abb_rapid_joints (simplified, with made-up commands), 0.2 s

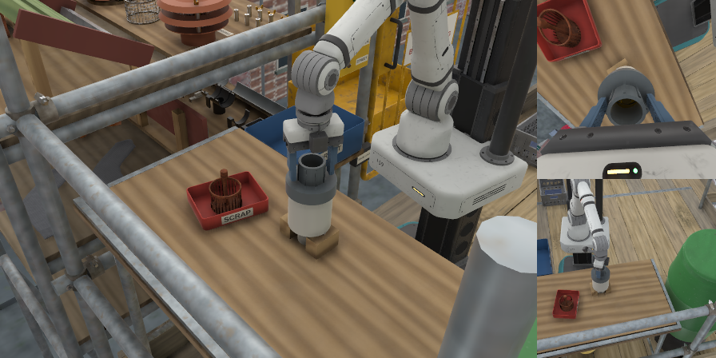R joints -16 18 95 0 68 -56, 551 144 211, -1 -1 -100, -95 30 1, 71. Torso joints 407. Camera 1071 851 866, -40 -68 -61, -86 52 -1
MoveAbsJ [-16.4,18.1,95.2,-0.2,67.7,-55.8], v10, fine, tool0;
g_MoveTo 70.9;
Set_torso [406.8];

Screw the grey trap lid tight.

MoveAbsJ [-16.5,18.1,95.2,-0.3,67.6,-56.2], v10, fine, tool0;
g_MoveTo 30.9;
